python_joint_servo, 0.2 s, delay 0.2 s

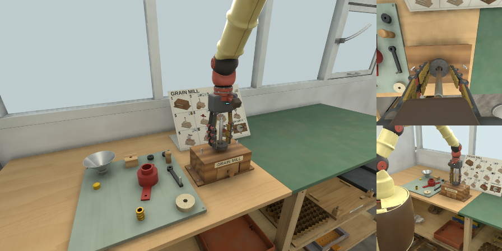R joints 31 35 22 81 0 41 -10, 586 -331 117, -1 0 -100, -35 -94 0, 56. Torso joints 343. Base. Camera 231 163 428, 68 -63 -38, -69 -73 -2
arm.servo_j([0.539, 0.609, 0.390, 1.422, 0.000, 0.721, -0.181])
arm.gripper.move(0.056)
torso.move(0.343)
base.move(0.000, 0.000, 0.000)

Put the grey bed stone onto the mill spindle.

arm.servo_j([0.538, 0.622, 0.396, 1.416, 0.000, 0.708, -0.180])
arm.gripper.move(0.047)
